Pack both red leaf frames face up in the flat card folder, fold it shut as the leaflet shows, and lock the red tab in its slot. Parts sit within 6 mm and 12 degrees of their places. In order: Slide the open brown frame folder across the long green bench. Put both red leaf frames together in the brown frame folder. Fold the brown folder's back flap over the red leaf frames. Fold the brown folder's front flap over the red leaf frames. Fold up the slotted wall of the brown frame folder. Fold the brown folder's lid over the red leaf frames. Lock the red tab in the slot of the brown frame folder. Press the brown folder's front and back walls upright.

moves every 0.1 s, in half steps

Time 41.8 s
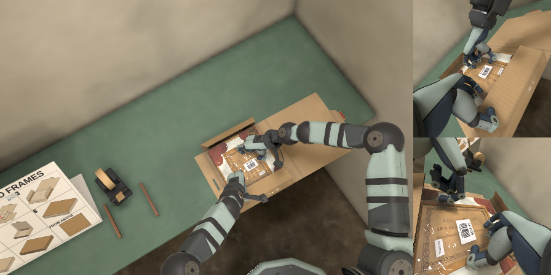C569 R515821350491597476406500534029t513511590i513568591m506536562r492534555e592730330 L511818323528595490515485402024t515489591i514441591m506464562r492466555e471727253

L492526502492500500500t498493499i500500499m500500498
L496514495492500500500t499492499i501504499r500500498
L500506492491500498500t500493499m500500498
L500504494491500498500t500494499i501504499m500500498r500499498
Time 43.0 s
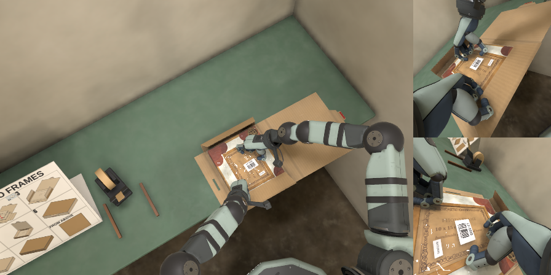C569 R515821350491597476406500535029t514510591i513568591m506536562r492534555e592730330 L514821316528595485515480403004t515472587i515447590m505464560r492466553e470728252

L514508475520502503500t499507504i499496502
L512508478518502503500
Rt498500500 Lt500503502i499500500
L502506491502500501500t500500501i501503498
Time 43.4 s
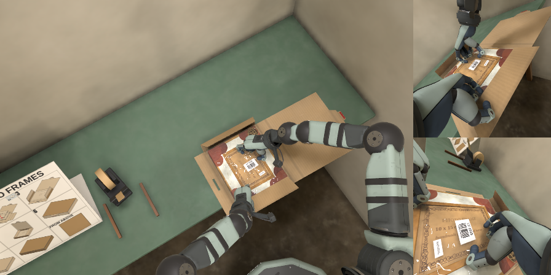C569 R515821350491597476406500535029t514511590i513568591m506536562r492534555e592730330 L517821312527596497515493401011t514477590i514442593m505464562r492466555e468728251

Lt500496499i501507497m500500498r500499498
Lt500493498i501509496m501500497r500500497
Lt500495498i501507497
Lt500499500i501503499m500500497r500500498
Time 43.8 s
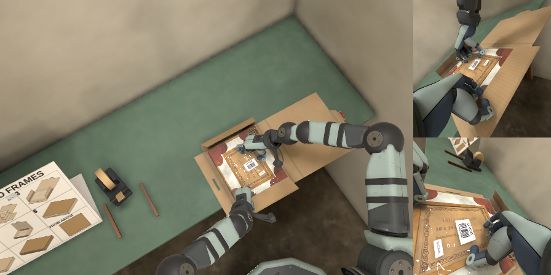C569 R515821350491597476406500535029t513511590i513568591m506536562r492534555e592730330 L517822312526596497515493401003t515472588i515448590m505464559r492466553e468728251

Lt500501501m500500497r500500498
Lt500501501r500500498
Lt500501502i500501501r500500498
Lm500499499r500499499
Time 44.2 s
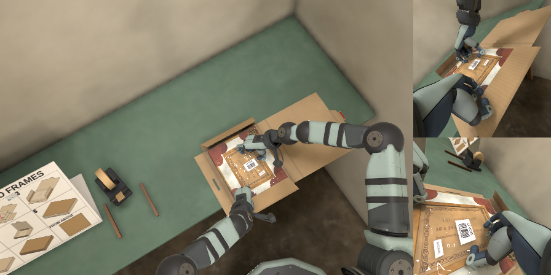C569 R515821350491597476406500535029t513511590i513568591m506536562r492534555e592730330 L517822312526596497515493401003t515471588i516448590m505464556r492466551e468728251

Lm500499500
Lt500502501m500500501r500500501
Lm500500503r500500502
Rt498500500 Li499500500
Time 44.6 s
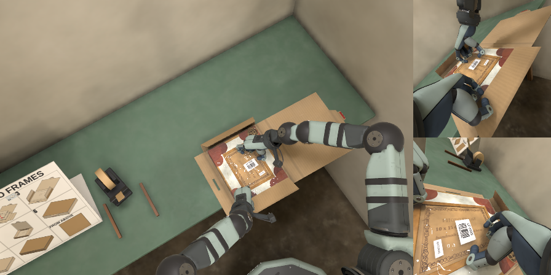C569 R515821350491597476406500535029t513511590i513568591m506536562r492534555e592730330 L517822312526596497515493401003t515471589i515449591m505463557r492466551e468728251

Lt499503502m500500502r500500502
Lm500500502
L499500498502500499500
L495492506509500502500t499506503i499496501m500500502r500500501
R501512498t498501501 L490482515513500502500t497511502i498489501m500500502r500500502
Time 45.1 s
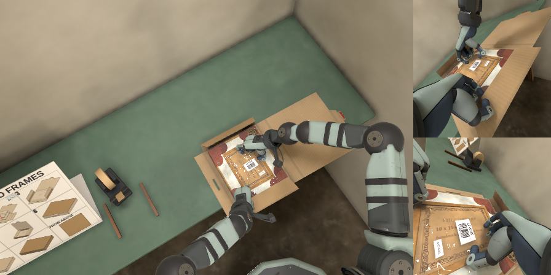C569 R515821350491597476406500535029t513511590i513568591m506536562r492534555e592730330 L516821312526596498516494401005t515473589i515448591m505463560r492466553e468728251

R501496498 L485476521511500501500t498514501i498485500
R500480492 L484470523t499513500
R493478469 L487458520t499510500m500500501
R489486439t501500499 L484452511502500501500t499507499
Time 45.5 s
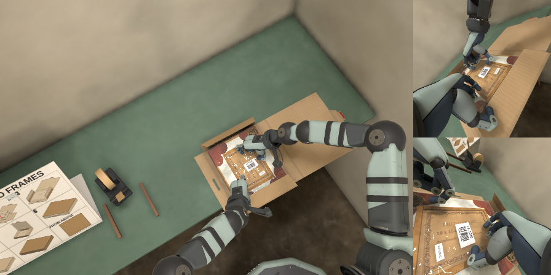C569 R514819348491597476406500535028t511512591i513568591m506536562r492534555e593728329 L513815318526597504516500401028t513489591i513433591m505463562r492466555e467724249

R485494425 L457464481515504502500t499503499
R484500430 L430488451530506504500t500499500
R487516456 L420516438537508504500e402538420
R496532485 L430542439537508504500
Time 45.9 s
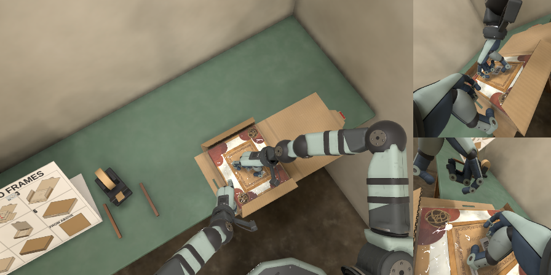C569 R511820335491597476406500535028t513512590i513568591m506536562r492534555e592726329 L500811311524595521511518402030t513490591i513433591m505463562r492466555e453724237

R499528498 L454574457537508504500t500499500
L478592475535508505500
Rt500499500 L493578490524504504500
R502514499 L504550501
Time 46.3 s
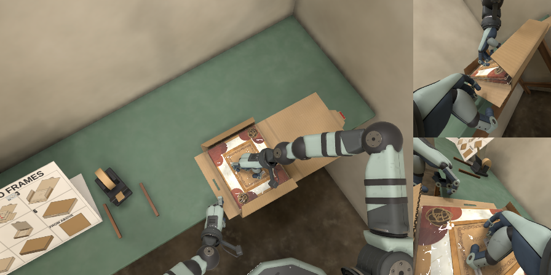C569 R511822335491597476406500535028t514512590i513568591m506536562r492534555e591728329 L494826306523589540507539408029t513489591i513433591m505463562r492466555e444747231

L520522511504500501500
Rt499499501 L528502517500502500500
Rt498499501 L525484514496510499500
Ri500500501 L517472510489518499500
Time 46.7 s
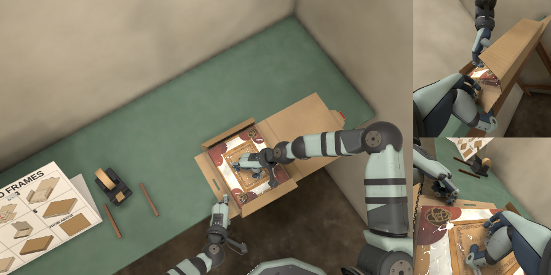C569 R511822335491597476406500535028t515511591i513568591m506536562r492534555e590728329 L498828308524588541504541409029t513489591i513433591m505463562r492466555e447749234

L520468511487524499500
Rt497499500 L525468514485528500500
L532474516485528500500
L534482517486526502500t502498499
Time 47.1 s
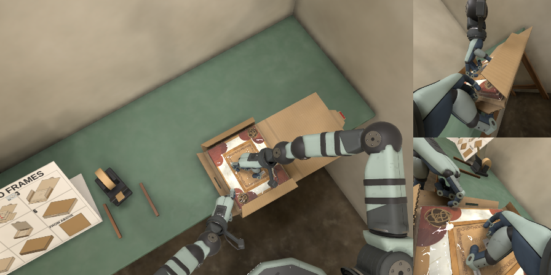C569 R511822335491597476406500535029t514510591i513567592m506536562r492534555e590728329 L503823310530592526485532406030t510490591i513433591m505463562r492466555e450738237

Rt497500500i500501500 L527490513492518500500
L517494510496510499500t503498499
Lt505498498
L504496501502498499500t505497498e498508499
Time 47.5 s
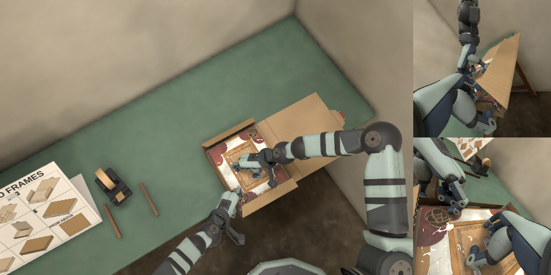C569 R511822335491597476406500535029t513511590i513568591m506536562r492534555e590728329 L506822311531593519476527407029t511490591i513433591m505463562r492466555e452736240

L488494493504486499500t505498498
L468492484504474499500
R506514498 L456490484500468500500t503500499
R506510498 L453486489496466499500
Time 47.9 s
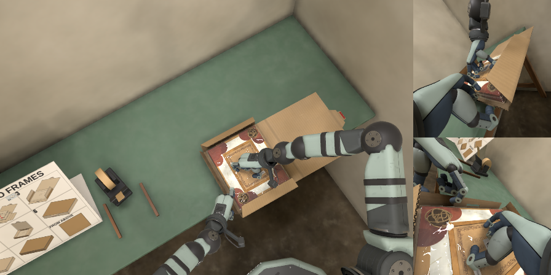C569 R511822335491597476406500535029t513511590i513568591m506536562r492534555e590728329 L500820309528593525491529405026t515487590i513433591m505463562r492466555e449735235

R506480500 L464472506489470499500t500501500
R506450500 L481462520485476500500t498502500
R504452499t501500500 L494470514490486501500
Lt498502500
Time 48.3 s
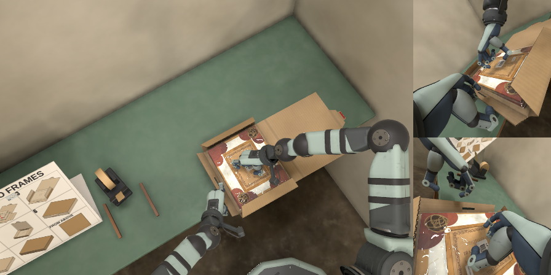C569 R512815335491597476406500535029t511511591i513568591m506536562r492534555e593723328 L495815312524594522508521403028t514488590i513433591m505463562r492466555e451727235

L499498498
Rt501500500
hold
hold
